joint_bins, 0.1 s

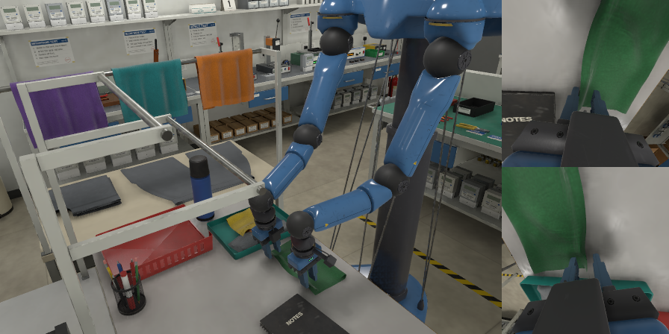R joints -25 30 49 3 -89 -72, 513 -3 26, -18 -2 -98, 98 10 -18, 30. L joints -5 17 71 2 -97 -78, 496 170 28, -17 -2 -98, -98 -11 17, 26. Torso joints 732. Base. Camera 1033 823 834, -43 -78 -45, -86 50 -5

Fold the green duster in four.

127 126 134 126 126 129 80 127 127 132 126 127 129 84 128 128 128 128
